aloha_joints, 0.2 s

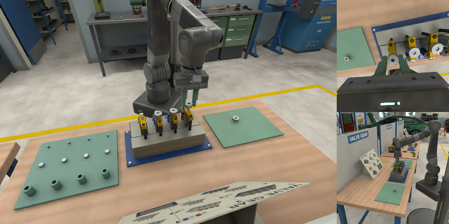R joints -57 14 96 0 70 -157, 320 281 183, 0 0 -100, 56 -83 0, 29. Torso joints 425. Base. Camera 819 437 561, -70 -34 -63, -43 90 -1
[-0.992, 0.244, 1.673, 0.002, 1.226, -2.746, 0.27, 0.425, 0.000, 0.000, 0.000]

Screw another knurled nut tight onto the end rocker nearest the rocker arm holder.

[-0.992, 0.246, 1.675, 0.002, 1.223, -2.773, 0.23, 0.425, 0.000, 0.000, 0.000]
